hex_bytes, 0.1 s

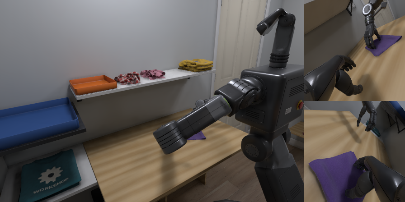R 268 696 1151, -2 100 -1, -86 -3 -51, 78, tips 14 0 124, 21 93 126, 4 93 126, -13 94 122, -27 94 107. L 82 626 950, 2 94 34, -7 34 -94, 60, tips 15 -9 124, 21 -84 125, 4 -85 125, -12 -84 122, -28 -87 109. Base. Camera 1493, -2 35 94, 100 5 0

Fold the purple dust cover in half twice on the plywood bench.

8107F87F97FE80074C3128087F48058008008008008008008008008008008008008008008008008008005F0800800800800800800800800800800800800800800800800800800
